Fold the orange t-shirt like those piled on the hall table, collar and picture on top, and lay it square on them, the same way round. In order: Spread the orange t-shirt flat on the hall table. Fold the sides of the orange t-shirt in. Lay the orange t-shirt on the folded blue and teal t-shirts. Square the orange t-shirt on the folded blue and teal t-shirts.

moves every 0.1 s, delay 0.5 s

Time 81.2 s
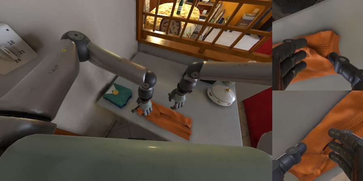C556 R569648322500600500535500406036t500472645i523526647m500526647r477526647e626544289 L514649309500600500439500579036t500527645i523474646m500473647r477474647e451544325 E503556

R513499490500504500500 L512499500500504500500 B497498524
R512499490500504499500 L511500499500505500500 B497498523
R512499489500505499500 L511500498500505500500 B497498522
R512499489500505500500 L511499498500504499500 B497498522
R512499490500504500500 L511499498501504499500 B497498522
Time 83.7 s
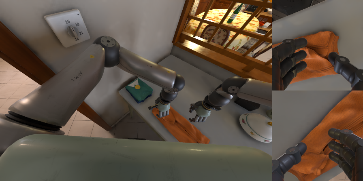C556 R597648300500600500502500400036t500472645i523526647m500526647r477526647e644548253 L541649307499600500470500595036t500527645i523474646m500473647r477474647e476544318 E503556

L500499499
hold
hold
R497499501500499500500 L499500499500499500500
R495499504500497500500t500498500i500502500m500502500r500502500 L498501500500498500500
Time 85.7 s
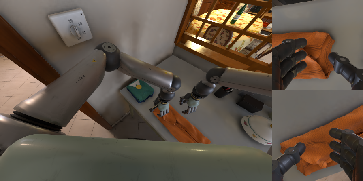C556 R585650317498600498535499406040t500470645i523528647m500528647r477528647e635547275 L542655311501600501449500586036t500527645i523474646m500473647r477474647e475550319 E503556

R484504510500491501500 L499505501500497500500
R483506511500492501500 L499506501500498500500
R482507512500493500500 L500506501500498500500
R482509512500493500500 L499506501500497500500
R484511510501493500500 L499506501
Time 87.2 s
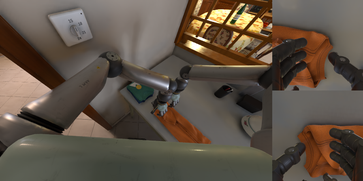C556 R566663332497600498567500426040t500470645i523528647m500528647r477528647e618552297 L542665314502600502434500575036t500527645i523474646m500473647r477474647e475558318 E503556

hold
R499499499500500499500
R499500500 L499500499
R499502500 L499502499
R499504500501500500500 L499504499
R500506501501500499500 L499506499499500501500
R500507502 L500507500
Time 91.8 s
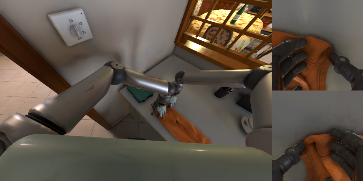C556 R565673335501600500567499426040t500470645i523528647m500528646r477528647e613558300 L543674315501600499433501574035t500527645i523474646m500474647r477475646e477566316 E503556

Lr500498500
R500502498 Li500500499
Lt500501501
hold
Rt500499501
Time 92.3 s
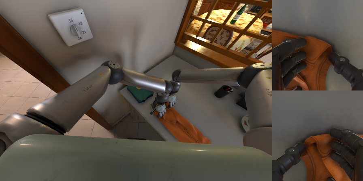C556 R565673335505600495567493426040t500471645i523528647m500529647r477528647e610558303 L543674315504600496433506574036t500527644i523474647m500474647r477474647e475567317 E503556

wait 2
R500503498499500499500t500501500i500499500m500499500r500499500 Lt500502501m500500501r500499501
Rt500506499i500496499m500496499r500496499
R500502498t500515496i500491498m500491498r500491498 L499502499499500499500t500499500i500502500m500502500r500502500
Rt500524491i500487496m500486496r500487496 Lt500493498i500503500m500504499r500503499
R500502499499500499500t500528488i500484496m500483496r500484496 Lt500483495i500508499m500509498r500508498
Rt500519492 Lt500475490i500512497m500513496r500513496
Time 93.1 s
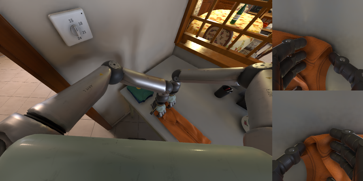C556 R565673335505600495567493426040t500471645i523528647m500528647r477528647e609558303 L543674315503600496433505574036t500527645i523474646m500474647r477474646e475567317 E503556

R499501499t500509497i500492499m500490498r500492499 Lt500473487i500515495m500516495r500515495
Rt500500503i500497501m500493500r500497501 Lt500481492i500512497r500512497
R499502499500501499500t500497504i500500502m500494500r500500502 Lt500491498m500508499r500508499
Rt500495504i500501501m500496500 L499501499t500497501i500502501m500506500r500504501
Rt500496503i500501501m500496500r500501501 L499502499499500499500t500498501i500501501m500507499
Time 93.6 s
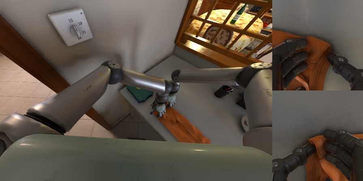C556 R565674335506600494567491426004t500494637i523513643m500516644r477514643e608559303 L543674315504600495433507574022t500518642i523478646m500479646r477479645e474567317 E503556

R499503499499500500500t500496503i500501501m500497500 Lt500500502i500500502m500506500r500502501
Rt500500501i500499501m500495500r500500501 Li500500501m500506499
R499502499t500502500i500498500r500499501 Lt500500501
R499502499500500499500t500509496i500494498m500491498r500495499 Lt500496499i500502500m500507498r500504500
Rt500512495i500493497m500489497r500493498
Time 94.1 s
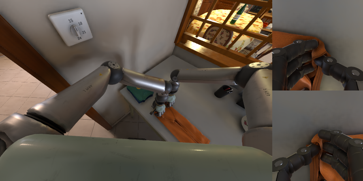C556 R565674335507600494566491426004t500493640i523510644m500515645r477511644e608559304 L543675315505600495433507574000t500503638i523491643m500486645r477490644e474567317 E503556

Rt500518490i500489496m500485495r500489496 Lt500489495i500506498m500511497r500507498
Rt500518489i500490496m500483494r500489496 L498502500t500482490i500509496m500516494r500511495
Rt500518489m500482494 Lt500482489i500509496r500511495
Rt500519488i500494497r500492496 Lt500482489m500517493
Lm500518494
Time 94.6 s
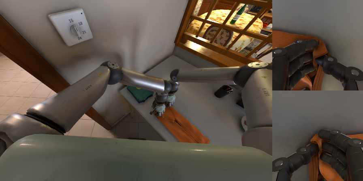C556 R565674335508599492566489426002t500494641i523508645m500513645r477509645e607559305 L543675315505600494433508574000t500504640i523492644m500487645r477491645e474567317 E503556

R500502499m500481493r500492496 Lt500482489r500508497
Lm500519493
Ri500499500 Li500503499
hold
R500502499500500500500 Lr500508496
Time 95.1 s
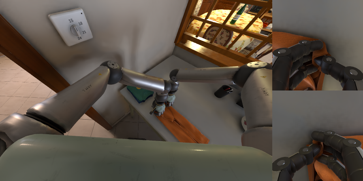C556 R565673335508599492566489426000t500496640i523498640m500514646r477504643e607559305 L543674315505600494433508574000t500503640i523500641m500486646r477496643e474567317 E503556

hold
R499500499 L499501499t500482488
R499497499501500501500 L498498499
R499494500501500502500m500480493r500493497 L498494499501500501500
R499489500501500503500t500518489 L497489500502500501500t500482489
R498484501502500503500i500499500 L497485501503500501500m500521492
R496481502502500504500m500479492r500494497 L496482501503500501500i500501500
R496479503502500504500m500478492 L495479502503500501500i500502500r500505498
R495478503503500504500t500517490i500499500 L494478503504500501500t500483489
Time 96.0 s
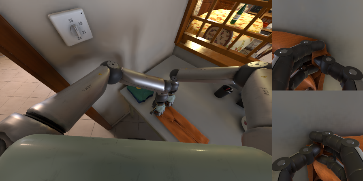C556 R565673335507599493567490426000t500497640i523496640m500515646r477502643e608558304 L543674315505600494433508574000t500501640i523502641m500486647r477498642e474566317 E503556

R494478505503501504500m500477491r500495498 L494478504504500502500m500523492
R493479506503500505500t500517489i500499500 L493479505504500503500m500523491
R492479507503500505500i500498500m500476491r500496499 L491479506504500503500i500501499m500524491r500503499
R490480507503500504500t500517489 L490480506504500503500t500484489i500502499r500503499
R489480508504500504500m500475490r500496498 L489479508505499503500
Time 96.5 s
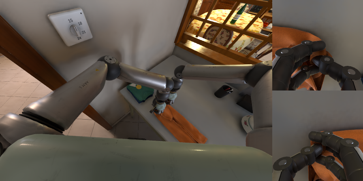C556 R564663336500600496567497426000t500499639i523495640m500516648r477499642e614553300 L541665316503600500434502575000t500499640i523504640m500485647r477502641e472560319 E503556

R489480509504500504500i500499499r500496498 L489480509505500503500i500501500r500503499e502478501
R489481509503501504500i500498499m500473489r500495498e502496500 L489481508504500503500e503473499
R489482509503501504500t500515490e500492500 L489481508504500503500t500484489m500525490e501474499
R489482509504500504500i500499500 L488482509504500503500i500501500e502479498
R488481510504500503500t500515490 L488482510504500503500e502477497
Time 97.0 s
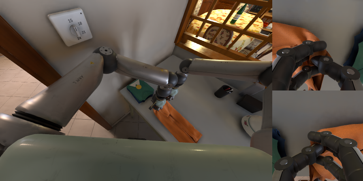C556 R559652340492600502567507426000t500502639i523494640m500516649r477497641e617549297 L537653320498600508434493574000t500498639i523505640m500484648r477503641e471552320 E503556

R488482510504500503500 L488483509504499504500r500503499e504473495
R488484510504500503500t500515490i500499500m500472488 L487483509504499504500e505474494
R488484510504500504500 L488483510504500503500t500483489e502478495
R486484511504500504500r500497499 L487484510504500503500r500503498e500483496
R486485511504500503500 L486485511504500504500r500503498
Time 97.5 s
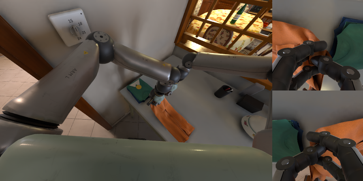C556 R554643346484598509566517427000t500504638i523492639m500517649r477495641e618544296 L531644326492598516434483573000t500498639i523506640m500484648r477504641e471538320 E503556

R487485511504500503500 L487486511503500504500m500526489
R489487509503501503500i500499500m500471488 L489488509503500503500i500501499
R490490507502501503500 L490489508503500502500e500490497
R491492506502500502500t500514490 L492492506503500502500i500501500r500503499e501488496
R493494505502500501500 L493494504e502490496
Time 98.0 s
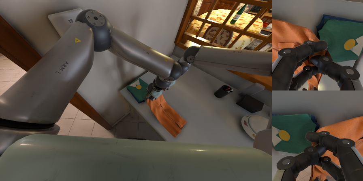C556 R547634352478596516564527428000t500505638i523491640m500517650r477492640e617542297 L524635332486596524435473571000t500497640i523506640m500484649r477505641e471526317 E503556

R496496503 L495496502e502493497
R498498500 Lt500483488m500527489
hold
hold
hold
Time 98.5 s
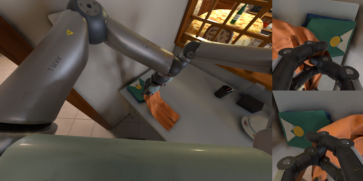C556 R542628357474594521562533429000t500505638i523490640m500517650r477491640e616541298 L519630337481594528437466570000t500497640i523507640m500484649r477505641e471520315 E503556

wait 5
Rr500499500
hold
Rm500470488
Ri500499500
Rt500515490
Rm500470487
hold
Ri500499500m500469487r500499500
Rt500516489
hold
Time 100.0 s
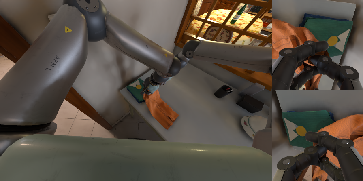C556 R541628358473594522562534429000t500506639i523489640m500518651r477490640e616541298 L519629338481594529437466570000t500497639i523507640m500484649r477506641e472519315 E503556

Ri500498499m500468486r500499499
Rt500517488m500467486r500498499
hold
Rm500466486
Rt500517488i500499500r500499500
Rt500518487m500465485
Ri500499500r500499500
Ri500499500m500464485
hold
R498498500501500500500 L498498500
R497496502501500501500i500499500r500499500 L497496501501500501500
R497494504501500501500t500519486 L496494503
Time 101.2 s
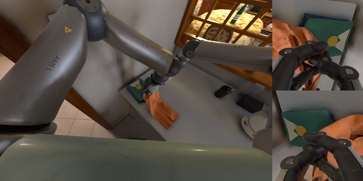C556 R541628358473594522562534429000t500506641i523486639m500519652r477487639e616541298 L519629338481594529437466570000t500497639i523507640m500484649r477506641e472519315 E503556

R496492506502500501500 L495492506502499502500
R493490508503500502500 L493489509503499502500
R492488510504500502500 L492487510503500503500
R491487511504500502500 L491487511503500503500
R490486512504500502500t500519485 L490486512503499503500
R490486512504500502500 L490487512503499503500
R490487512504501503500 L490487511503500503500
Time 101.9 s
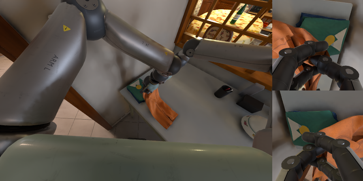C556 R540625361472593524561537430000t500506641i523486639m500519652r477486639e616541298 L517627340478593531437463569000t500497639i523507640m500484649r477506641e472517314 E503556

R490487513504501503500 L490487512503500504500
R490488512504500502500 L489487512503500504500e503492495
R489488512504500502500 L489489512503500503500e505487491
R489489512504500503500 L489489512503500502500e505489492
R489489512504500503500 L488489512504500503500e502493495
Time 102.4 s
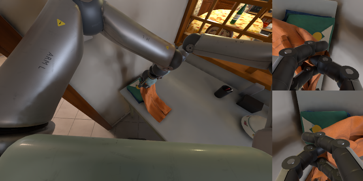C556 R535619368468590530560544433000t500507641i523485639m500520652r477486639e614539299 L513620347473590535439456566000t500497639i523507640m500484649r477506641e471514313 E503556

R488489512503500503500 L488489512504500503500i500501500
R487489513503500504500 L487489512504500502500
R488490513503500504500 L487490512504500502500
R488491512503500503500 L487491512504500502500
R487491512503500503500 L487490512504500502500
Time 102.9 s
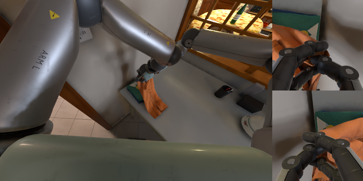C556 R530612375463585537557552436000t500506642i523485639m500519652r477486639e612539301 L507613355468586540442449563000t500497639i523507640m500483649r477506641e473508309 E503556

R488492511503500503500 L488491511504500502500
R490493509503500503500 L489493509503500502500
R492494507502500503500 L491495507502500502500r500503499
R494495505 L493496505502500501500
R495497502501500501500 L496497502
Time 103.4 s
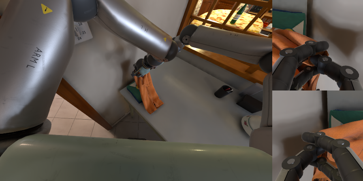C556 R523607383458581541553559439000t500506641i523485639m500519652r477486639e608539303 L501608363464581546445442559000t500497639i523508640m500483649r477506641e470505308 E503556

hold
Lr500502498
Lm500528489
hold
R499499499
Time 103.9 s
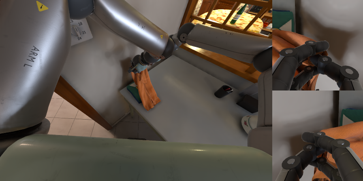C556 R519604388454577544551563441000t500506641i523485639m500519652r477486639e606540305 L496605367462578550447437557000t500497639i523508640m500483649r477506641e469504308 E503556

Lr500502499
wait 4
R499497499 L498497499
R499494500 L499494499500500501500
R499491500 L499491500
R499488500501500499500 L499489500501499501500
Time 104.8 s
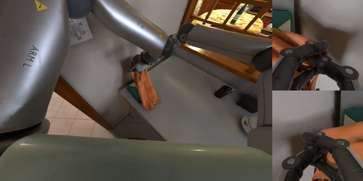C556 R519604388454577544550564441000t500507641i523485639m500520652r477486639e606540305 L496605368462578550447437557000t500497639i523508640m500484649r477507640e469504308 E503556

R499487500 L499488500501499501500
R498486500501501500500 L499487500
R498485502502501500500 L499486501500500502500
R498485502 L499486501
R498486501501500500500 L499487501501499501500
